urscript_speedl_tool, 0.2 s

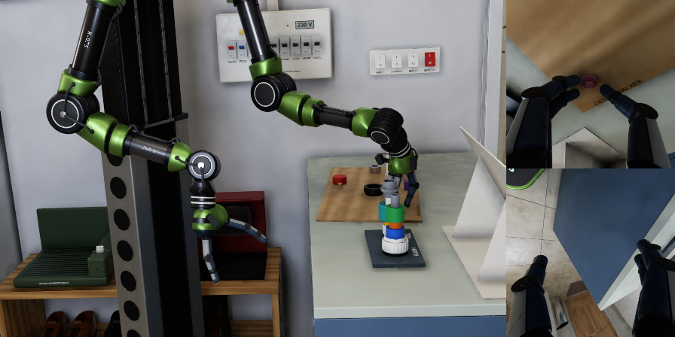R -70 623 1527, 55 83 -4, 78 -50 38, 126, tips 0 -75 146, 12 74 147, -12 74 147. L 372 585 1752, -2 100 -1, 77 2 63, 28, tips 0 22 144, 12 -23 146, -12 -23 146. Base. Camera 1500, -1 26 97, 100 5 0

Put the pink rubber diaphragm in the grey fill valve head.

speedl(in_tool([0.000, 0.000, 0.000, 0.00, 0.00, 0.00]), a=5) # right
rq_move(0) # right
set_thumb([0.000, 0.000, 0.000]) # right
set_index([0.000, 0.000, 0.000]) # right
set_middle([0.000, 0.000, 0.000]) # right
speedl(in_tool([-0.003, -0.001, 0.007, 0.00, 0.00, 0.00]), a=5) # left
rq_move(211) # left
set_thumb([0.000, 0.024, 0.008]) # left
set_index([0.000, -0.025, 0.007]) # left
set_middle([0.000, -0.025, 0.007]) # left
set_base([0.000, 0.000, 0.00])
